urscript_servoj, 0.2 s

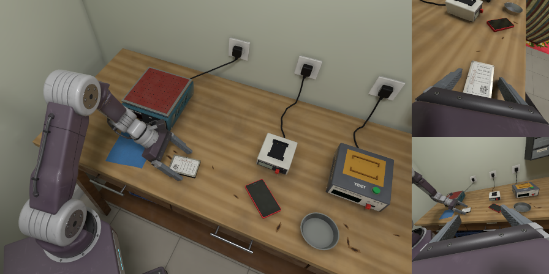R joints 36 -3 145 74 78 41, 348 -91 266, 48 81 -33, 85 -52 -4, 110. L joints 53 42 118 71 46 28, 404 351 17, 55 -40 -73, -59 -81 0, 99. Torso joints 537. Camera 305 -163 888, 20 55 -81, 94 -35 -1
servoj([0.6253, -0.0459, 2.5370, 1.2990, 1.3601, 0.7079]) # right
rq_move(0) # right
servoj([0.9309, 0.7393, 2.0537, 1.2320, 0.8112, 0.4893]) # left
rq_move(25) # left
set_torso([0.537])

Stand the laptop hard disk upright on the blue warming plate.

servoj([0.9316, 0.7372, 2.0577, 1.2327, 0.8113, 0.4876]) # left
rq_move(118) # left
